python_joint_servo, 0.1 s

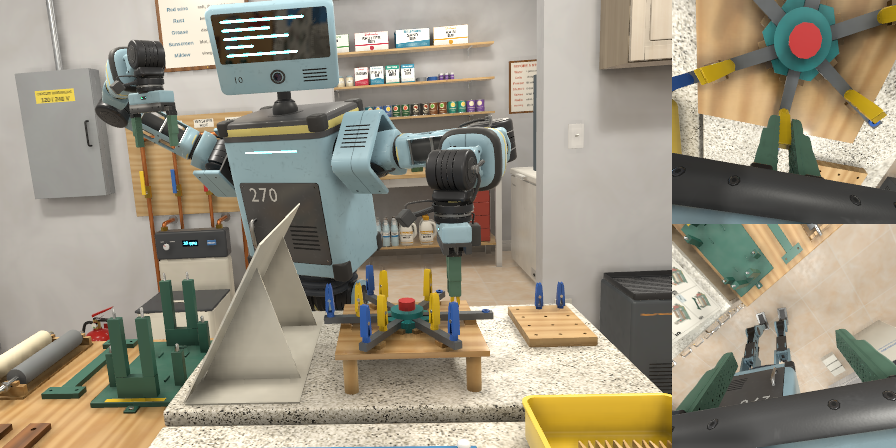R joints 143 43 -90 109 -51 106 -108, 326 -191 1317, 0 0 -100, 0 -100 0, 110. L joints -44 99 50 87 96 -84 -61, 395 587 1037, 0 0 -100, -91 -42 0, 11. Torso joints 504. Base. Camera 1293 885 1336, -85 -50 -18, -50 86 -6
right.servo_j([2.491, 0.754, -1.568, 1.903, -0.886, 1.852, -1.893])
right.gripper.move(0.110)
left.servo_j([-0.774, 1.726, 0.864, 1.515, 1.668, -1.470, -1.073])
left.gripper.move(0.011)
torso.move(0.504)
base.move(0.000, 0.000, 0.000)

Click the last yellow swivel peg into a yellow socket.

right.servo_j([2.490, 0.750, -1.568, 1.899, -0.887, 1.852, -1.894])
left.servo_j([-0.791, 1.728, 0.852, 1.511, 1.671, -1.438, -1.076])
left.gripper.move(0.000)
